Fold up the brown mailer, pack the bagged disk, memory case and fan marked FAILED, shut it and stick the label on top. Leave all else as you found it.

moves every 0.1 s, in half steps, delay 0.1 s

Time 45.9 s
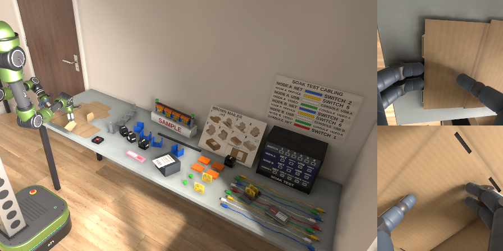C533 R306783685506600501535499406073t500454645i512544647m488544646e293719584 L246787719513599492585485449042t500530630i512471630m488471630e202718651

L511500493
L508496494
L508490494
L508482494i500504500m500504500
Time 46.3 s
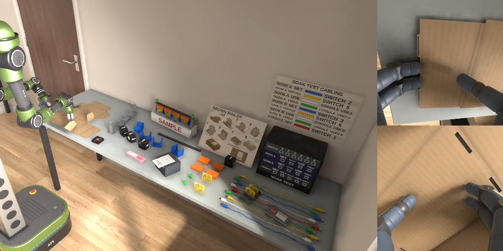C533 R306783685506600501535499406072t500455646i512544647m488545646e293719584 L247787719513599492585485449046t500530630i512468631m488468631e202718651

L511474493i500505499
L513466492m500506499
L518462489i500507498m500507498
L523462486m500508498
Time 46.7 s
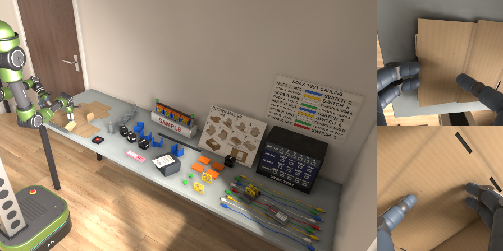C533 R305783685506600501535499406072t500455646i512544647m488545646e293719584 L247783718513599492585485449047t500530630i512466632m488466632e202718650

L526462483i500509497m500509497
Rt500497500 L531466480i500510497m500511497
Rm500494501 L532472479i500512496
L529484482i500512497m500513497
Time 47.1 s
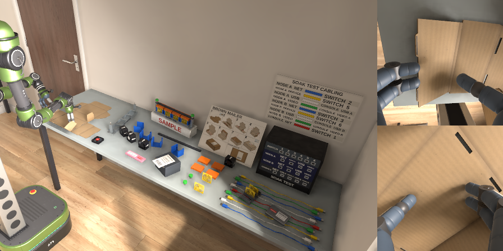C533 R305783685506600501535499406072t500455645i512544647m488545646e293719584 L250776717512599493585486449047t500530630i512466631m488466631e202718648

Li500513497m500513497
Rm500494502 Lm500512498
Rt500498501 Li500510499m500510499
Lm500507501
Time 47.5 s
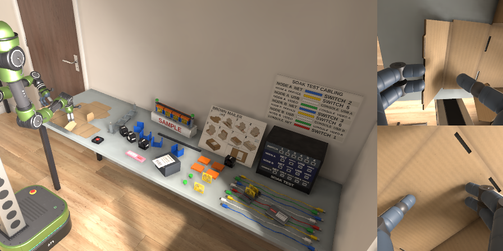C533 R306783685506600501535499406073t500454645i512544647m488544646e293719584 L252773715512599493585486449038t500530630i512475627m488475627e202718647

Li500504502m500504503
Li500501504m500501504
Li500499505m500498505
Rt500499501 Li500497506m500497506
